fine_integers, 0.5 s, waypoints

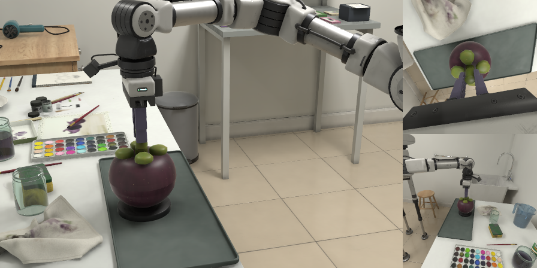R 794 21 170, 0 0 -100, 23 -97 0, 20. Camera 694 1032 568, -2 -93 -37, -100 2 -1
79367,2096,16960,-31181,-3620,-47,1972

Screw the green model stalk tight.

79297,2040,16895,-27924,14398,18,1379
